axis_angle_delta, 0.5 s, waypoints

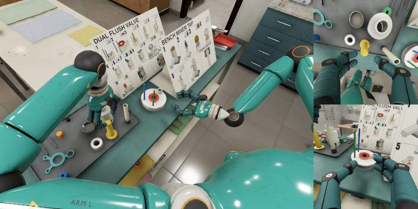R 472 64 89, 70 67 -24, 71 -68 18, 38, tips 0 -28 146, 12 27 147, -12 27 147. L 423 361 147, 0 0 -100, 66 -75 0, 38, tips 0 29 145, 12 -27 146, -12 -27 146. Base. Camera 74 313 666, 56 -22 -80, -28 -96 6

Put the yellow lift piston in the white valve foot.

right position: 0.0 0.0 0.0; gripper: 3.8; thumb: 0.0 0.0 0.0; index: 0.0 0.0 0.0; middle: 0.0 0.0 0.0
left position: 0.1 0.4 -2.4; rotation: 0.50 0.16 -0.85 0.2; gripper: 3.4; thumb: 0.0 -0.1 0.0; index: 0.0 0.1 0.0; middle: 0.0 0.1 0.0
base: 0.0 0.0 0.0
